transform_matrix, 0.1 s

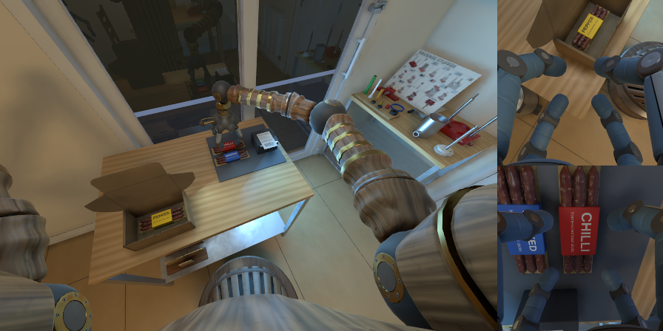R 786 21 83, 5 3 -100, 86 -51 3, 87, tips 0 -53 179, 54 0 179, 0 54 179, -53 0 178. L 247 526 310, 50 -50 -71, -15 -85 50, 50, tips 0 35 179, 35 0 179, 0 -35 179, -34 0 178. Base. Camera 110 -6 756, 58 -8 -81, -13 -99 0
right matrix: 0.509 0.859 0.054 0.786 0.859 -0.511 0.027 0.021 0.051 0.033 -0.998 0.083; gripper: 0.087; thumb: 0.000 -0.053 0.179; index: 0.054 0.000 0.179; middle: 0.000 0.054 0.179; ring: -0.053 0.000 0.178
left matrix: 0.855 -0.148 0.498 0.247 0.145 -0.853 -0.502 0.526 0.499 0.501 -0.707 0.310; gripper: 0.050; thumb: 0.000 0.035 0.179; index: 0.035 0.000 0.179; middle: 0.000 -0.035 0.179; ring: -0.034 0.000 0.178
base: 0.000 0.000 0.000

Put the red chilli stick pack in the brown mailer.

right matrix: 0.516 0.856 0.038 0.789 0.856 -0.516 0.013 0.019 0.031 0.026 -0.999 0.082; middle: 0.001 0.053 0.179
left matrix: 0.854 -0.148 0.498 0.247 0.144 -0.853 -0.502 0.526 0.499 0.501 -0.707 0.310; index: 0.035 0.000 0.178; middle: 0.000 -0.035 0.178; ring: -0.035 0.000 0.178
